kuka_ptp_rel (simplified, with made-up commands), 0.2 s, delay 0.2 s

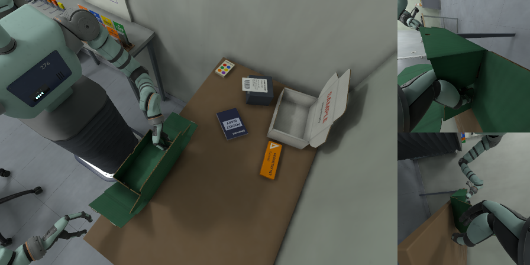R joints 18 59 -1 98 139 -79 -85, 491 -302 847, 54 37 -76, -23 93 29, 28, tips 13 19 104, 18 59 105, 3 60 105. L joints 31 19 -19 111 52 -81 -40, 547 92 797, 68 14 -72, -11 99 9, 0, tips 9 -32 104, 17 -42 105, 1 -42 105. Torso joints 178. Base. Camera 806 -107 1574, -22 37 -90, 85 53 1

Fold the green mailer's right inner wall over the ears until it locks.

R: PTP_REL {A1 2.68, A2 -1.44, A3 -1.64, A4 -2.56, A5 -1.01, A6 -0.21, A7 -0.25}
R: GRIP(27.8)
L: PTP_REL {A1 -0.02, A2 -0.02, A3 -0.02, A4 0.08, A5 -0.04, A6 -0.06, A7 0.06}
